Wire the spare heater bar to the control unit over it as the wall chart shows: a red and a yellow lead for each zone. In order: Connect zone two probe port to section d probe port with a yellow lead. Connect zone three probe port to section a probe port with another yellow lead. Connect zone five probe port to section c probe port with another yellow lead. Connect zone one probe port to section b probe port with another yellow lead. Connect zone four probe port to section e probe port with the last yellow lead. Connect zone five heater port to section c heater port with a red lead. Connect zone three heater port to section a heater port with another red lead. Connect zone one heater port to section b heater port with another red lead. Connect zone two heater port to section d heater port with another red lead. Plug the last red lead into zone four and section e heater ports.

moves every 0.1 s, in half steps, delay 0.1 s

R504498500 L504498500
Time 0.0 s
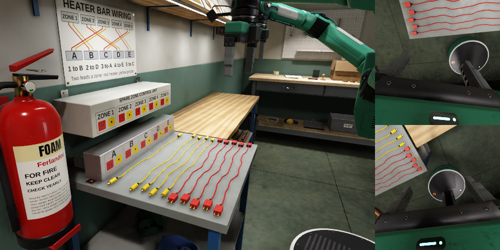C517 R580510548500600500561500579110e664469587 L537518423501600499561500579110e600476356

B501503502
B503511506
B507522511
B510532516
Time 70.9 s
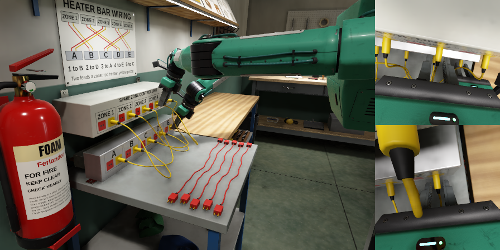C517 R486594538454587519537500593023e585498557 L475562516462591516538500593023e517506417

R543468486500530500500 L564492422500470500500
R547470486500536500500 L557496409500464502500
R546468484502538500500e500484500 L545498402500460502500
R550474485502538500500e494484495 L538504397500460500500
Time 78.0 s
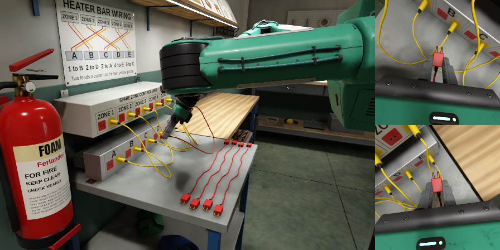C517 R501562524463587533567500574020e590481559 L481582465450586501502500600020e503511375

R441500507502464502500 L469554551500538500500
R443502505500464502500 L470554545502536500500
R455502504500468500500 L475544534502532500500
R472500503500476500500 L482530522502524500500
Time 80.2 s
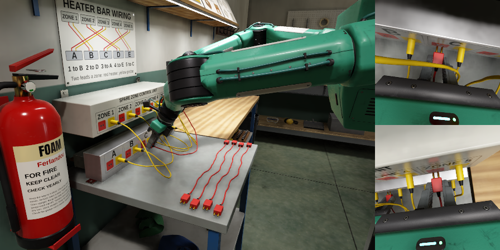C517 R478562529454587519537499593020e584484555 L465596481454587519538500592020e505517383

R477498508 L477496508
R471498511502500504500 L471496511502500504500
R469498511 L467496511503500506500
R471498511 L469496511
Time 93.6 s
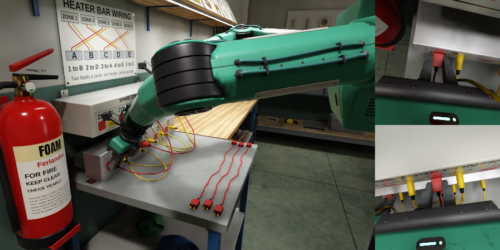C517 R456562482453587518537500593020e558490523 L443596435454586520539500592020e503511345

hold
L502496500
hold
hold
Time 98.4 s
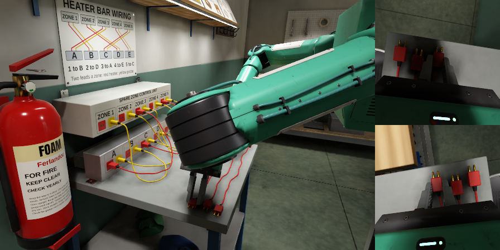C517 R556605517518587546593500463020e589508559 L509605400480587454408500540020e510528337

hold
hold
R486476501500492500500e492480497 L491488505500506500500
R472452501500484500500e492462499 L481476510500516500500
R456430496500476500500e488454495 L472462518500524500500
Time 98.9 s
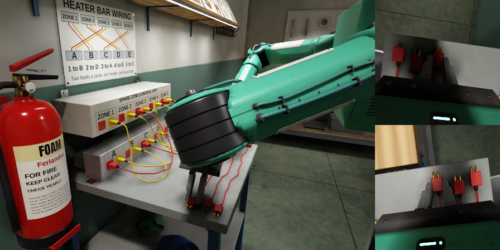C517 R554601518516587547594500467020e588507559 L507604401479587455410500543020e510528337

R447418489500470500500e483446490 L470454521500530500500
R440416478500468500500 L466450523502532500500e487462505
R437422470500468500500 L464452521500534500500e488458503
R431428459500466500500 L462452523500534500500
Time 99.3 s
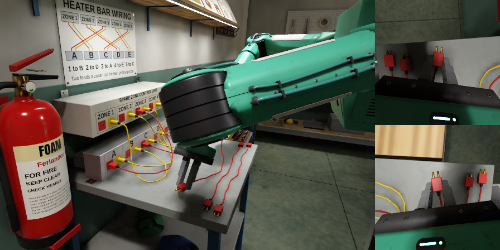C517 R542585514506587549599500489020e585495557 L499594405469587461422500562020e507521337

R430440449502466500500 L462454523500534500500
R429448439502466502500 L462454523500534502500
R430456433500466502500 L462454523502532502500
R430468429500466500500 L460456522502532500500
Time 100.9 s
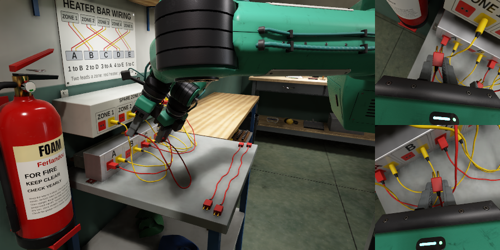C517 R476582457460586531560500580020e552497509 L458564427451587507514500599020e505497333

R432562476500468500500 L453496528500532502500
R447550487500472502500 L464500521500528500500
R466536495500478502500 L476500516500522500500
R484518501500488502500 L489498509500512502500
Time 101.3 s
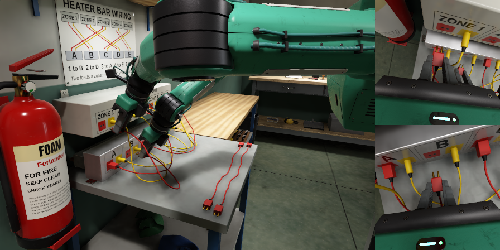C517 R462594451455587521541500591020e550507499 L449564432454587518536499593020e505497335

R498506502500496502500
L504498500
hold
R504498502
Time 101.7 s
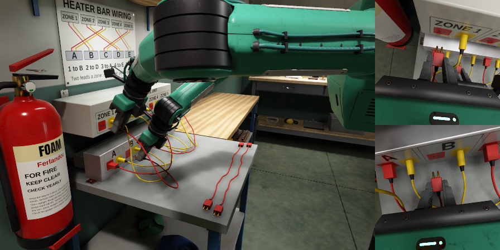C517 R461596451453586519537500593020e550510498 L448564433454587520539500592020e505497335

hold
hold
L504500502
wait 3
R493494511498500500500 L491490505
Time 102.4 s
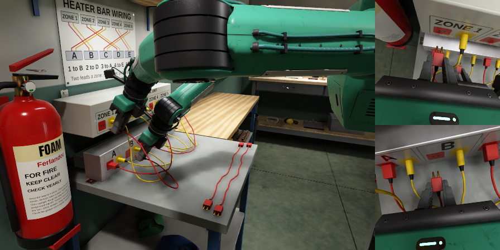C517 R461596451453586519537500593020e550510498 L448564433454587519539500592020e505498336

R482492520 L479486510
R478494522 L475488514
R481496514 L477494512
R483496508 L483496508
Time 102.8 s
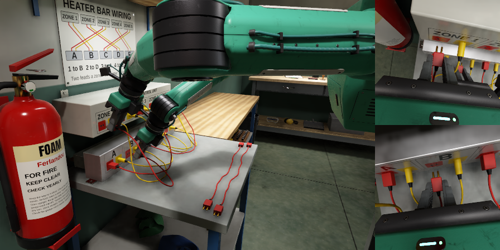C517 R457595455454587518537501593020e550510498 L444563435454587519539500592020e504497338

R487498507 L487496507
R485498509 L485496507
R479496512502500502500 L479496510
R475496514 L473496514502500504500
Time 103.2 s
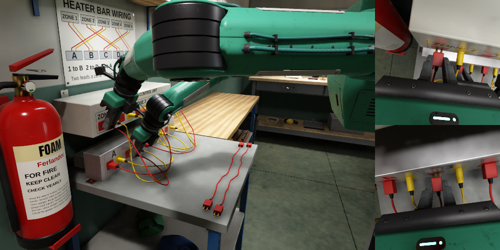C517 R453595456454587518537501593020e550512496 L440563436454587519539500592020e503498341

R470496515501500506500 L470496515e496498524
R475496514 L477496512501500506500
R477496512
L477496510503500506500
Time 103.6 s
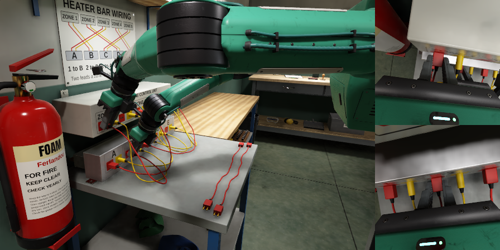C517 R452595457454587518537500593020e550514493 L438563437454587519538500592020e503498344

hold
R479496510501500506500 L479496510
R487496509502500504500 L487496507504500504500
R495496506500500504500 L496496504
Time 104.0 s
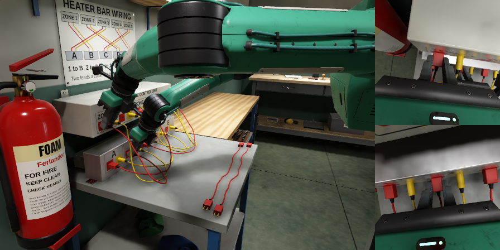C517 R452595457454587518537500593020e550514492 L438563437454587519538500592020e503498345

R502496502 L502496502502500502500
R506496501500500502500 L506496501
R506496501 L506496501
L506496501
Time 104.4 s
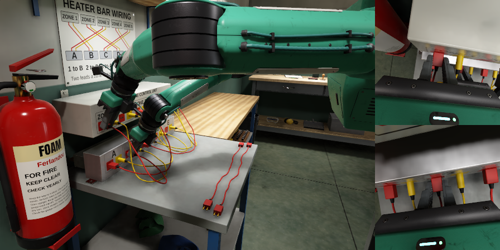C517 R452595457454587518537501593020e550512495 L438563437454587519538500592020e503497343

hold
hold
R506496501500500500510 L506496501500500500510
R506496501
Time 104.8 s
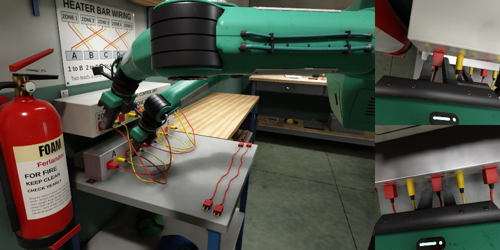C517 R452595457453587518537501593020e550512495 L438563437454586520538500592020e503497342

hold
hold
R502498502
L500500502
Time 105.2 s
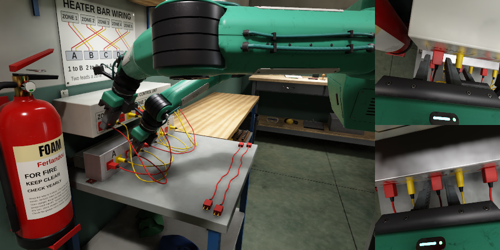C517 R452595456453587518537500593030e550512495 L439562436454587520538500592030e503497342

R512490497 L510494499
R533474493 L527488492
R557456491500508500500 L546484482500494500500
R579448497500522500500 L561486474500480500500
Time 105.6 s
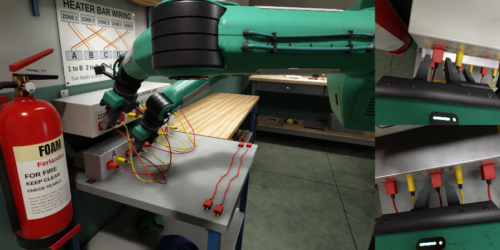C517 R455593456453587518537500593030e550509498 L441562436454587520538500592030e504497340

R590446504500530500500 L567492470498470500500
R597450515500534498500 L569500470498466500500
R598456525500536498500 L569504470500466500500
R598462531500536498500 L569508470500466498500
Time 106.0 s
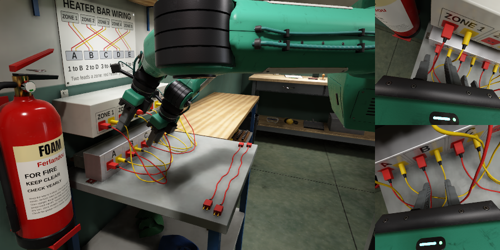C517 R473582456458587527555500584030e552497508 L454560429451586510520500598030e505496334

R599468535500534498500 L569512470498466498500
R601472542500536500500 L569516470498466500500e498496504
R600476547500536500500 L567518470500466500500e497494506
R598480551500536498500 L567518472500466500500
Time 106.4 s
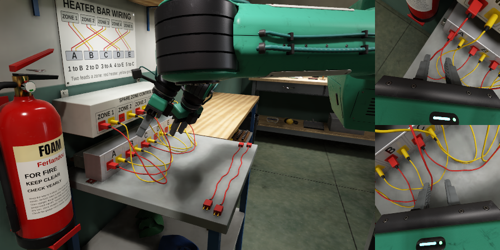C517 R497574465467586538577501564030e557489521 L471563422450586495491500600030e506497333

R597486553500536498497 L567522472498466500497
R597490555500536498500e528488547 L567524472498466498500
R597494557500536498500 L567526472500466498500
R595498559500536498500 L567528472500466500500
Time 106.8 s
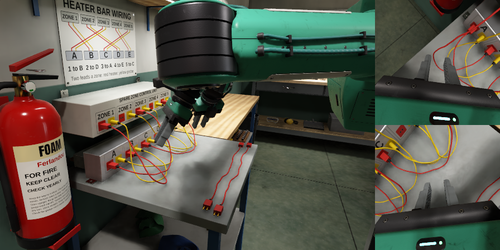C517 R515571476477587544589501545027e562487530 L483568416453587484468500595027e505500333

R595504561500536498500 L567530474500466500500e499528514
R593510563500536500500 L565532474498466500500e499528516
R593516563500536500500 L563534474498466500500e499530512
R591522563500534498500 L563538474500466500500e501536508
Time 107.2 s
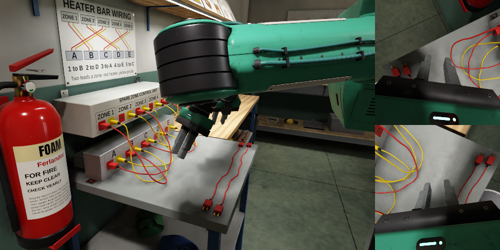C517 R537573490491587549599501516027e573488545 L499576409459587471442500582027e505508336

R585530560500534498500 L563540476500466500500e503542510
R581540558500536498500 L561542476500466500500e505542511
R573554553500536498500 L554546477500466500500e505540507
R560566544500534500500 L548548480500466500500
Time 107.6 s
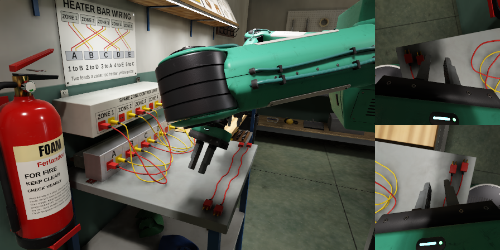C517 R553579502503587549600500493027e582492554 L511584404466587463425500566027e506515337

R543568530502534500500 L538546483500466498500
R525556514502534500500 L525538490500466498500e514552499
R512536503500526500500 L513526493500474500500e516550498
R504514498 L504510496500488500500e510528497
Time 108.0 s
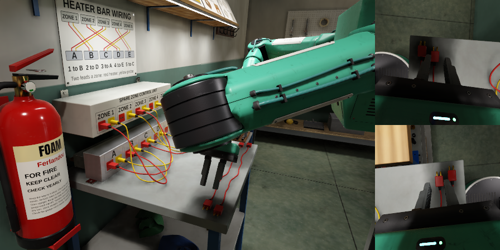C517 R563593509516587547595500467027e587502559 L519594401478587455411500545027e508525337

R500502498500502500500
L502498500
R502498500
R502506502 L500508500500498500500
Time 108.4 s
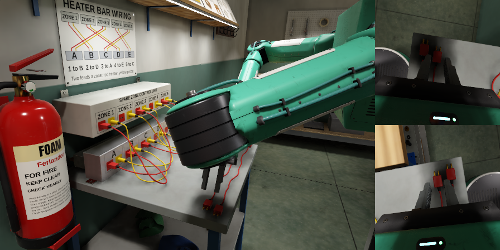C517 R563595509519587546593500462027e587504559 L520595400480587454408500540027e510528337

R502524504500498500500 L496526498500496502500
R501534506 L494536495
R501532506 L497534494
R501526506 L498526496500500500500
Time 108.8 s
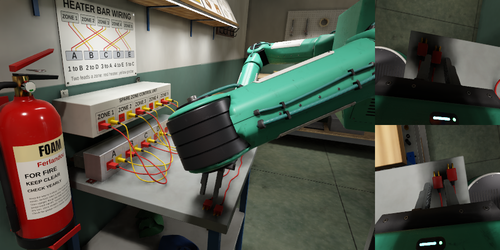C517 R563600510519587546593499463027e587506558 L519600400481587454408500538027e510531337

R502520504 L496518498
R500512504 L496512498
R500506502 L500506498
L502502500
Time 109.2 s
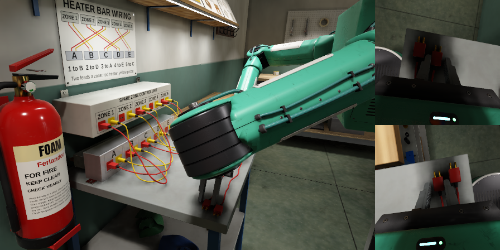C517 R563605512519587546593500463027e587509558 L518605399481586454407500538027e511533336

hold
R500500498500500500473 L502500500500500500473
hold
hold
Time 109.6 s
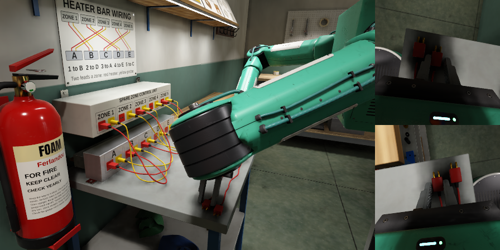C517 R563605511518587547593500463020e587509558 L518605399481586453408500538020e511533337

hold
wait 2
R490482501500492500500 L489486507500508500500
R476462504500482500500 L477468514500516500500
R461444506500474500500 L468450523502526500500
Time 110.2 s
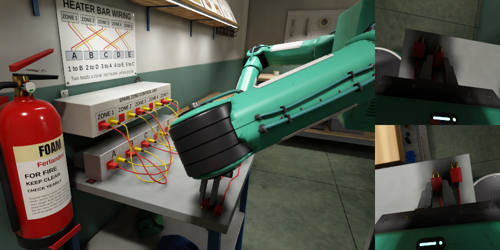C517 R561602512516587547595500467020e587506558 L516603401479586454409500542020e510531337

R451434507500468500500e494442501 L461442529502534500500
R445430505500464500500 L459438530500536500500e481448512
R444432501500464500500 L459440532500536500500
R440436496500464500500 L456440536500536500500
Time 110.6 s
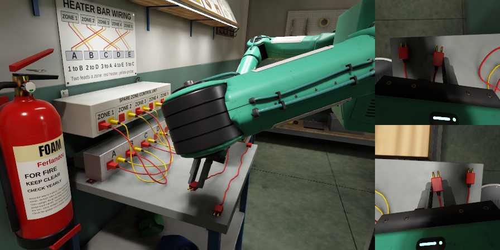C517 R551590513506587550599500488020e586497558 L508593406470587460420500560020e507523338

R438438494500464500500 L456442538500538502500
R432442492500464502500 L456444540500538502500
R429450487500462502500 L458446542500536500500
R425460481500462500500 L458448544500536500500e491458513
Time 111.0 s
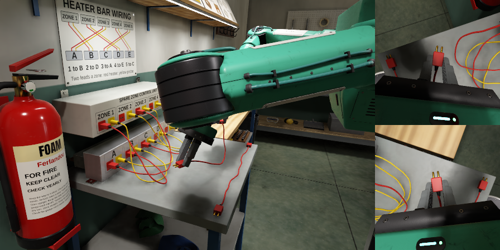C517 R537577512492587549599500516020e584487556 L498580414459586470441500581020e505514341

R422470477500464500500 L458452546500536500500e493462515
R418486474500464502500 L455456550500536500500e493464513
R418502474500464502500 L455460552502538500500
R422518475500464502500 L455464556502538500500
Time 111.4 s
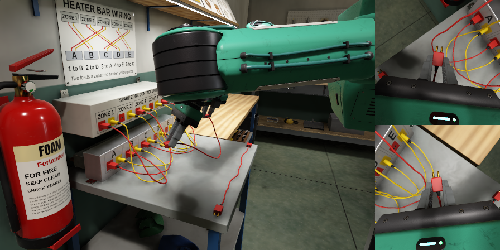C517 R519571507479587545590500543020e580483551 L488570425453587482465501594020e503505343

R424528475500464502500 L452470558500536502500
R428540479500464500500 L452478558500536502500
R431548484500462500500 L450482560502538500500e496484522
R433552486500462502500 L448488559502538500500
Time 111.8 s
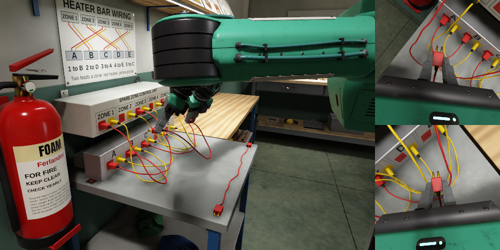C517 R500578501466587536573499569020e572489544 L476564439450587498496501600020e502500349

R439556488500464502500e478538478 L448492557500536500500
R442558493500464502500e482536480 L447498553500536502500
R446556495498464502500 L447502549502536502500
R458546496498468500500 L458506536502532500500
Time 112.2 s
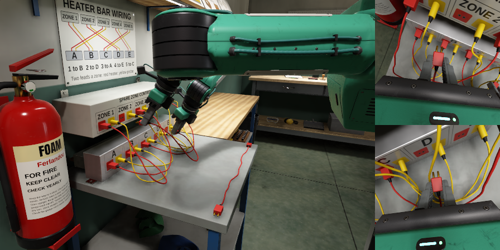C517 R487589499458586527554500584020e569494541 L465563450451587510521501598020e502499353

R472532497500476500500 L472502525500524500500
R488516497500486500500 L489500513500514500500
hold
hold
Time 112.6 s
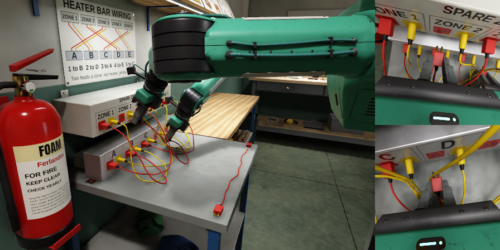C517 R480597498454587518537500593020e567499539 L458564457454587519539500592020e501501355

L502498498
hold
hold
hold
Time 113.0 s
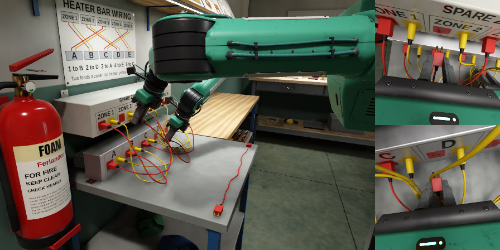C517 R480597498454587518537500593020e567499539 L458564456454587519539500592020e501501355

R502500500 L502498498
hold
hold
hold
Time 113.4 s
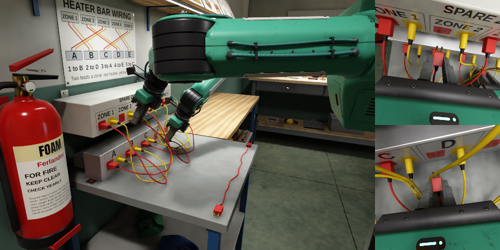C517 R480597498454587518537500593020e567499539 L458564456454587519539500592020e501501355

R491492511 L489494505
R480486522 L477490510
R476490520 L473490512
R479494512 L477494510
